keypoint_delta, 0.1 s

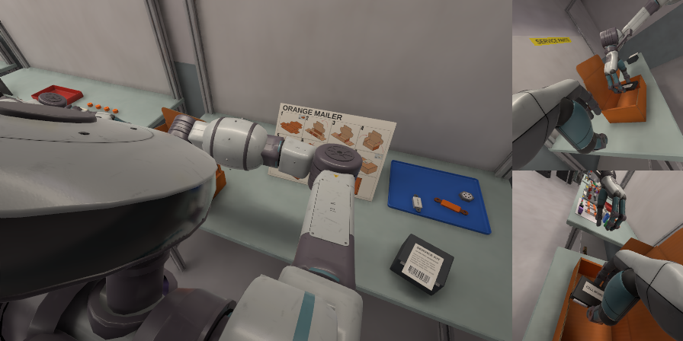R -328 660 671, 0 100 -1, -70 0 72, 51, tips 21 20 153, 30 91 155, 5 91 155. L -557 606 791, 42 91 2, -91 42 -4, 44, tips 21 -25 153, 30 -90 154, 6 -90 154. Base. Camera 772, -2 71 71, 100 3 0

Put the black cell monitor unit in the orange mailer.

R500500500490501512510500491t501518497i500489498m500494499 L499501500505497501497501501t500500500 B500500500
